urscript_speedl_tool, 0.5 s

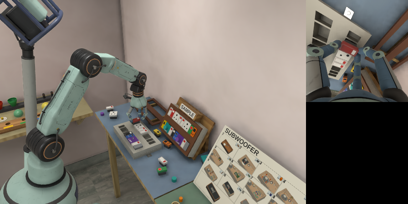R -97 858 1273, 0 100 1, 87 0 49, 31, tips 0 -50 146, 9 6 146, -8 6 146. Base. Camera 1735, -1 51 86, 100 2 0

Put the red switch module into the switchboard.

speedl(in_tool([-0.001, 0.000, 0.014, -0.01, 0.01, 0.00]), a=5)
rq_move(227)
set_thumb([0.000, 0.000, 0.000])
set_index([0.000, 0.000, 0.000])
set_middle([0.000, 0.000, 0.000])
set_base([0.000, 0.000, 0.000])
